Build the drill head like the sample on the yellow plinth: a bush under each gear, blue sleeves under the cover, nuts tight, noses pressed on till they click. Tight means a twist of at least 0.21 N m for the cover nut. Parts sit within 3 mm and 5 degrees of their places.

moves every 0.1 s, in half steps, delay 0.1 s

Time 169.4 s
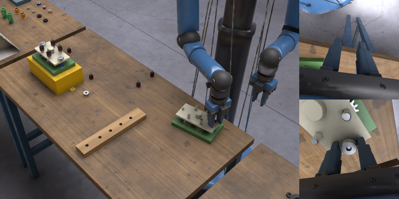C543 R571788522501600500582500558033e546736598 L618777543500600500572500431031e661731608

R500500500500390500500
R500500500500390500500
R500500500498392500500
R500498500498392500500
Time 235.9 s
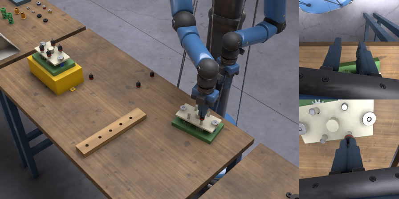C543 R557775522500600501585500447004e540716600 L585777569500600500554500416031e643731623

R500506502
hold
hold
R500510500
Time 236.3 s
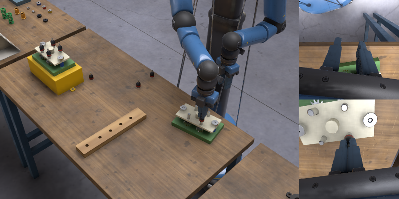C543 R557777522500600500585500447005e540716600 L585777569500600500554500416031e643731623

R500520500
R500522500
R500522500
R500528502
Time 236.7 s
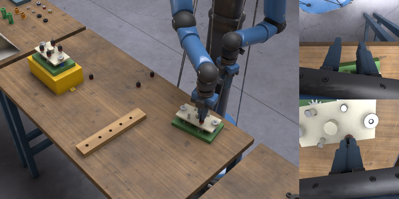C543 R557779522500600501585500447005e540716600 L585777569500600500554500416031e643731623

R500532502
R500532502
R498530502
R498518502
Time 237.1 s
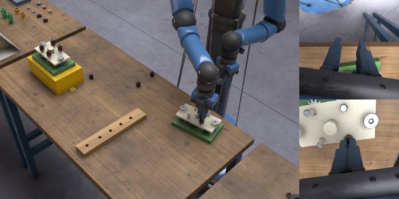C543 R557779522500600500584500446005e540715599 L585777570500600500554500416031e643730623

R500506502
R500502502
hold
hold
